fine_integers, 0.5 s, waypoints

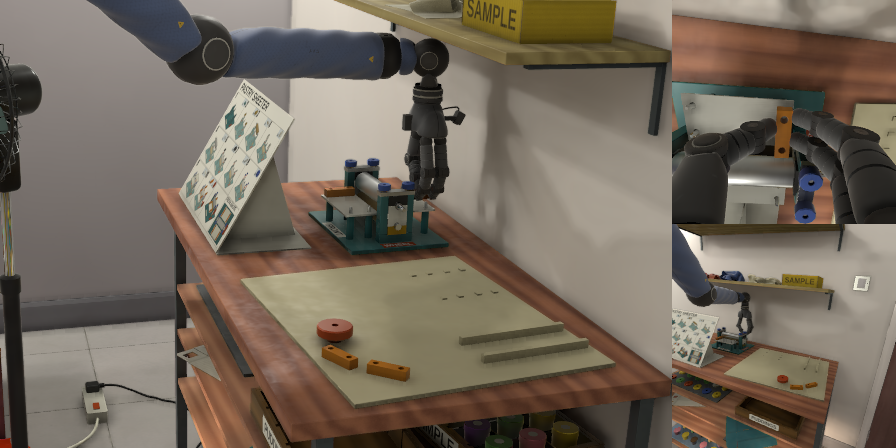R 924 -613 870, 0 -1 -100, -62 -78 1, 13, tips 0 -19 176, 15 17 178, -15 17 178. Base. Camera -1007 -1558 1464, 82 49 -30, 52 -85 4
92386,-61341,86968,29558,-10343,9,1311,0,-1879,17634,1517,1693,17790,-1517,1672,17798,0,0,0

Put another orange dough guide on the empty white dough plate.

92215,-61039,85886,29469,-10298,-391,31,0,-842,17231,1517,972,17559,-1517,941,17559,-2,1,0
